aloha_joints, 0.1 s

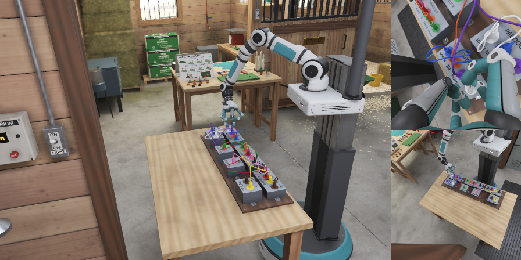R joints 38 58 92 30 61 18, 482 -194 117, -6 60 -80, 18 -78 -60, 49, tips 0 28 100, 26 -8 108, 20 28 147, -20 28 147, -26 -9 108. Torso joints 882. Base. Camera 715 1541 891, 0 -91 -42, -100 2 -5
[0.670, 1.012, 1.609, 0.521, 1.063, 0.311, 0.31, 0.000, 0.028, 0.100, 0.026, -0.008, 0.108, 0.020, 0.028, 0.147, -0.020, 0.028, 0.147, -0.026, -0.009, 0.108, 0.882, 0.000, 0.000, 0.000]

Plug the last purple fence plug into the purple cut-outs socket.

[0.626, 0.934, 1.692, 0.456, 0.937, 0.312, 0.31, 0.000, 0.028, 0.100, 0.026, -0.008, 0.109, 0.021, 0.028, 0.147, -0.020, 0.028, 0.147, -0.026, -0.008, 0.109, 0.882, 0.000, 0.000, 0.000]
